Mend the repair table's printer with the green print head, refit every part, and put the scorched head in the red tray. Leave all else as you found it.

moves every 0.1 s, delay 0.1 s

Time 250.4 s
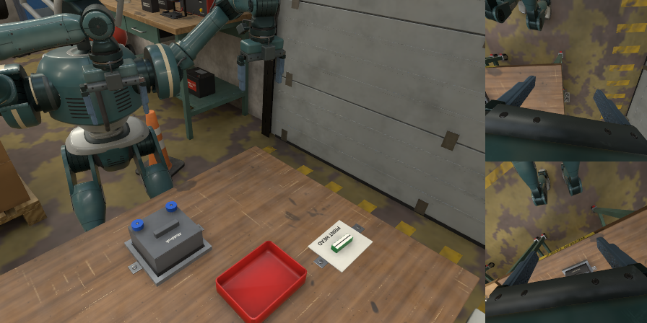C536 R427600430500600500589500545110e355557410 L514600477500600500590500544110e492558548

hold
B503500500
B512499501
B525498502
B538497504
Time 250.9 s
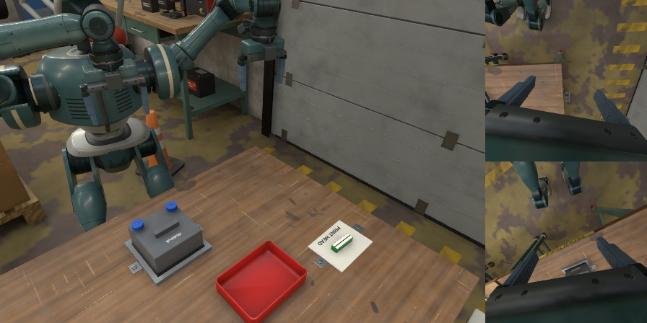C536 R429600426500600499589500545110e357557405 L515600473500600499589500545110e493558544

B548496505
B556496505
B562495505
B566495506
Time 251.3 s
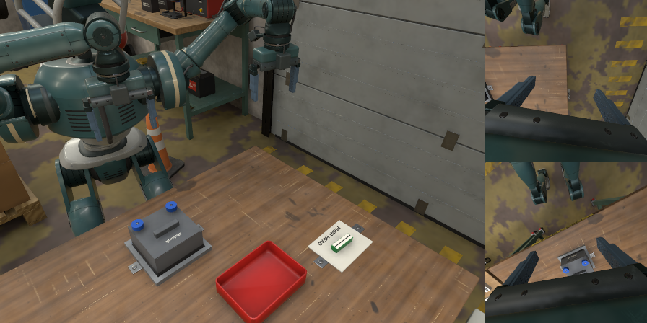C536 R439600406500600500589500546110e367557384 L524600454500600499589500546110e501558525

B566495506
B564495506
B559496505
B552496505
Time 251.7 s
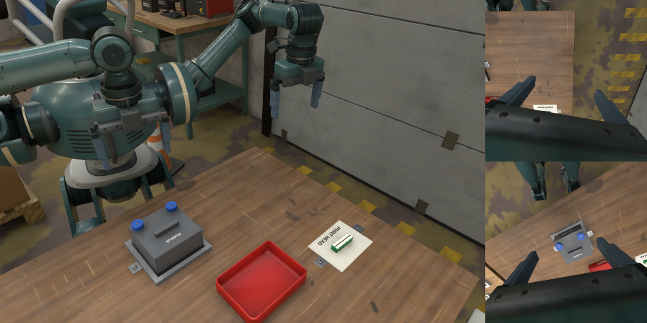C536 R450600384500600500588500548110e377557364 L534600434500600500588500547110e509558507

B543497504
B533497503
B521498502
B509499501
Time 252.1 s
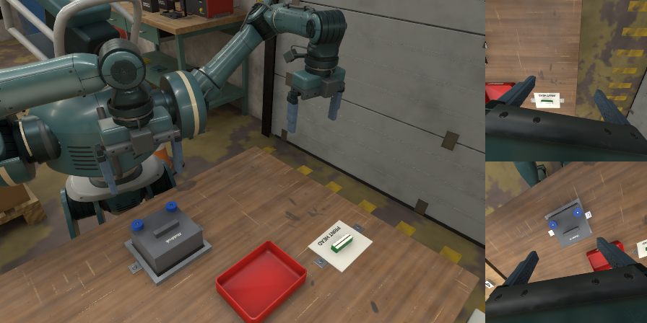C536 R457600368500600500587500549110e386557346 L542600419500600500588500548110e516558490

hold
hold
hold
hold
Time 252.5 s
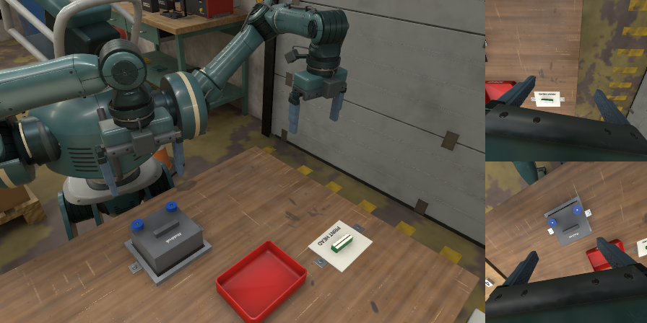C536 R458600368500600500587500549110e387557344 L542600419500600500587500548110e517558489

hold
hold
R500506506500524500489
R501512512500548500479e498487511
R501514516500558500500e498483516
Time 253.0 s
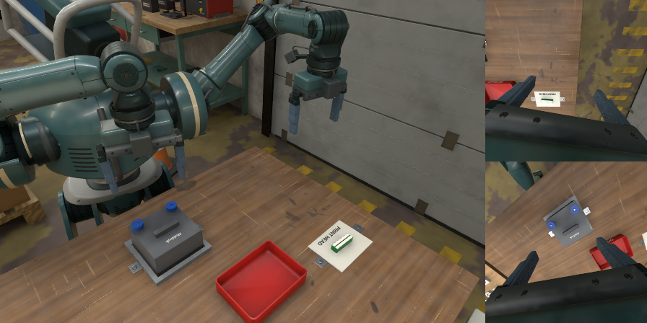C536 R458603370500600500598500517100e386555346 L542600418500600500587500548110e517558489

R501513516500559500478e498482517
R501513515501560500500e499482518
R500514515501560500485e499482521
R500514515500559500500e500482524
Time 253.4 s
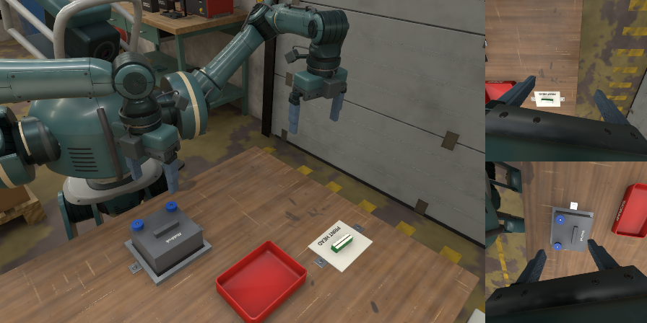C536 R458609377500600500577501436070e386547354 L542600418500600500587500548110e517558489

R501514515500559500487e501482526
R501514515500559500500e503482528
R501514515500560500487e503483531
R501513515500559500500e504484534
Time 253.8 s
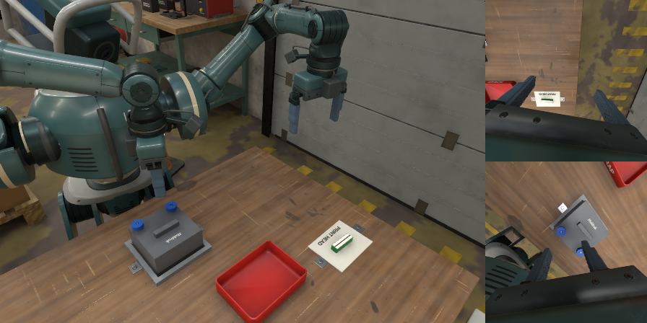C536 R458615383500600500502500400048e387539366 L542600419500600500587500548110e517558489

R500514515501557500492
R500515512501549500500e506495519
R500516509500538500500e507502503
R501510505500522500500e505504496
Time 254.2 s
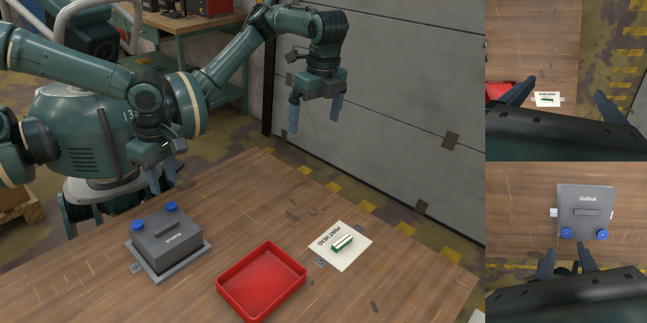C536 R458621388500600500436500423040e390537375 L542600419500600500587500548110e517558489

hold
R500500500
hold
R500502499500500500496
R503509494
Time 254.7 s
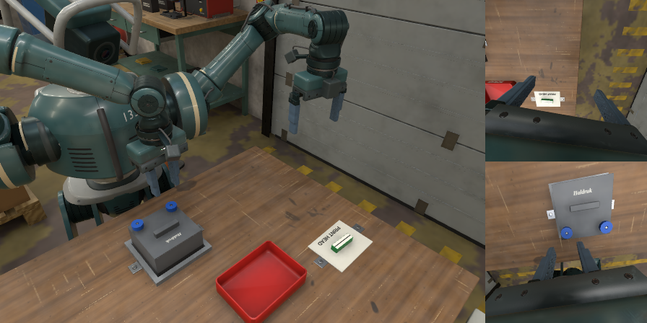C536 R459622388500600500431500428040e390537374 L542600419500600500587500548110e517558489

R506517489500500500496
R506520489
R504518493
R501516497
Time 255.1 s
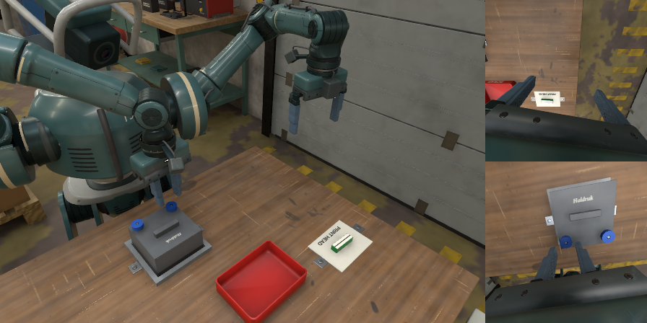C536 R460629384500600500431500428035e394540372 L542600418500600500587500548110e517558489

R500514499
R500509500
hold
hold
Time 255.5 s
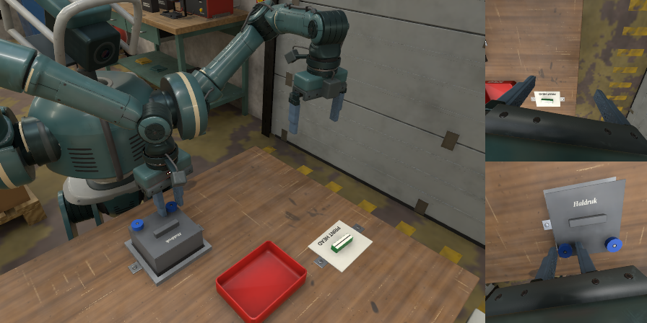C536 R461634384500600500431500428035e396541371 L542600419500600500588500548110e517558489

hold
hold
R501500500500500500479
R501500500500496500500
R501500500500478500500
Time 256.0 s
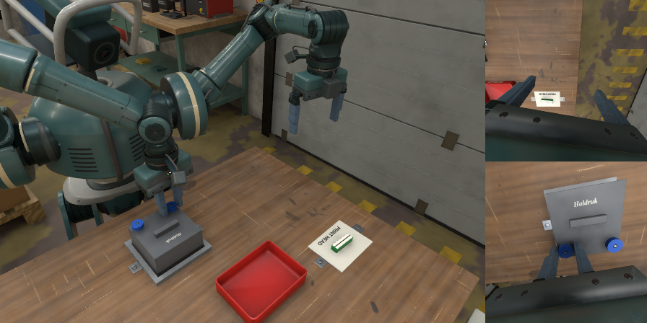C536 R461634384500600500432500427025e396541371 L542600419500600500587500548110e517558489

R501500500499458500500
R500500499499447500500
R500500499500445500500e500515475
R500500499500445500500
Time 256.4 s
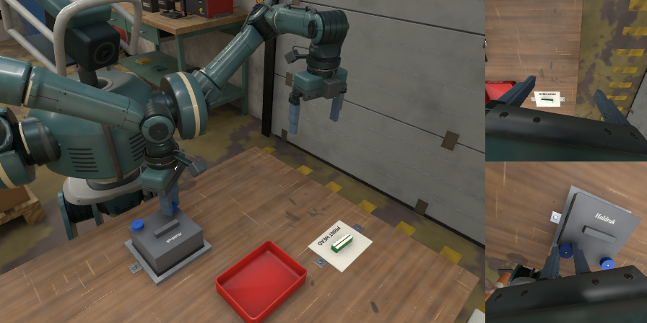C536 R461633384500600500494500400024e396547361 L542600419500600500587500548110e517558489

R500501499500445500500
R500501499500445500500
R500501499500445500500e501517482
R500501499500445499500
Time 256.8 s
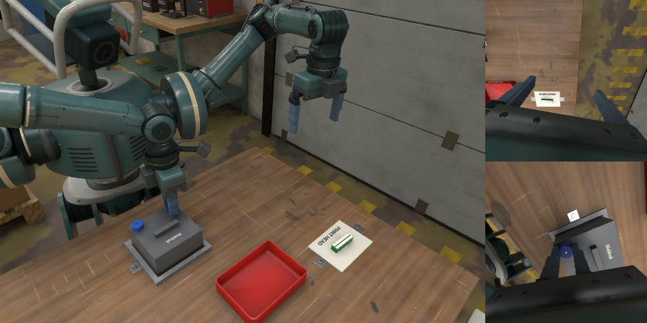C536 R461633384500600500568500426024e397554352 L542600419500600500587500548110e517558489

R500501499500445499500
R500501500500445499500
R500501500499445500500e503517488
R500501500500445499500
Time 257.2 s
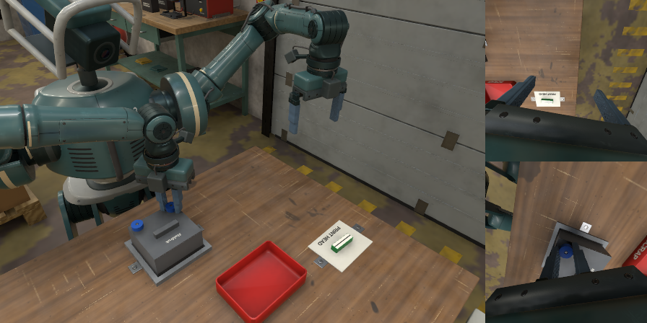C536 R461633384500600500600500497024e398562346 L542600419500600500587500548110e517558489

R500501500500445499500
R500501500500445499500e503516490
R500501500500445500500
R500502500500445500500
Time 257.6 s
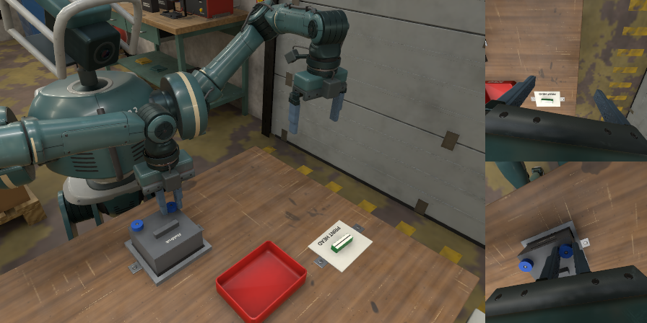C536 R461633384500600500578500562024e398568342 L542600419500600500588500548110e517558489

R500502499500444499500e502516493
R500502499500445499500
R500502499500449500500
R500502499500467500500
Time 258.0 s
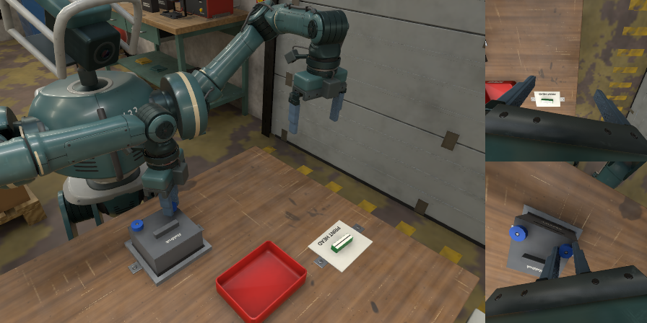C536 R461633384500600500502500600024e400576339 L542600419500600500587500548110e517558489

hold
R500502499500498500500
hold
R500502500500504500510
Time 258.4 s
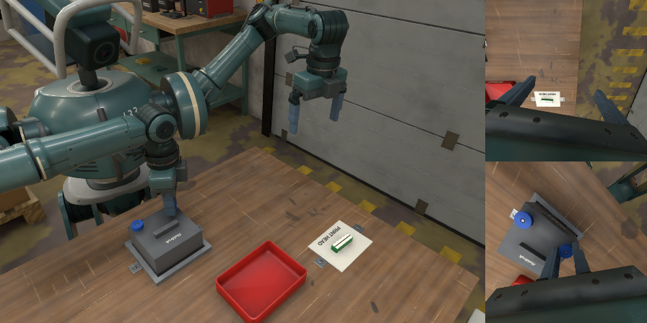C536 R461633384500600500490500599024e400577338 L542600419500600500587500548110e517558489

R500501500500524500500
R500500501500545500500e497485505
R500498501500556500500
R500499501500558500500e496481508
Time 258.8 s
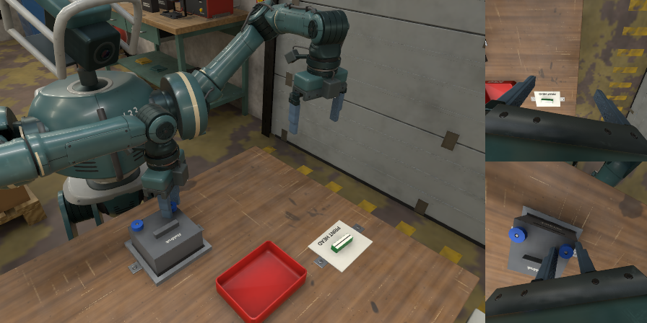C536 R461633384500600500532500595034e400575339 L542600418500600500588500548110e517558488

R500500500501558500500
R500500500501558500500e495481509
R500499500500558500500
R500500500500558500500
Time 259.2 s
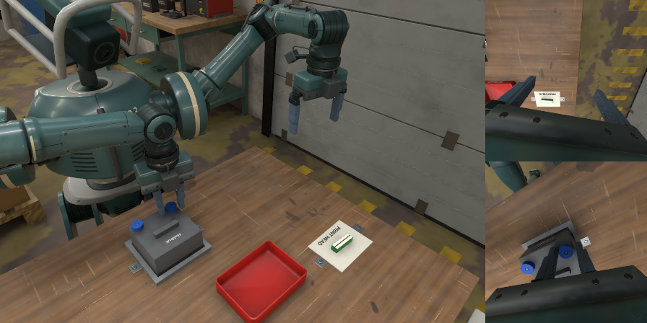C536 R461633384500600500596500529034e398565344 L542600419500600500587500548110e517558489

R500500500500558500500e497482513
R500500500500558500500
R500500501500558500500e497480516
R500500500501558500500
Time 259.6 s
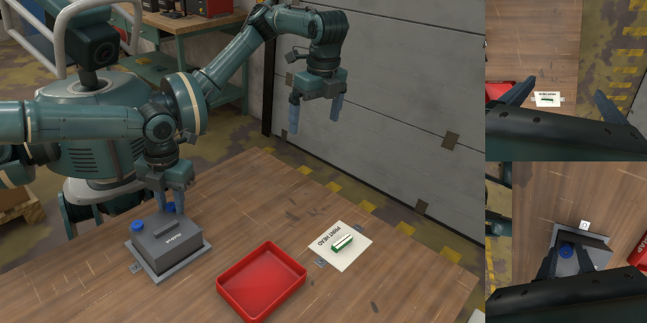C536 R461633384500600500585500447034e397557350 L542600419500600500587500548110e517558489

R500500500501558500500e498480519
R500500500500558500500
R500499500500557501500
R500500500500557500500e499482524
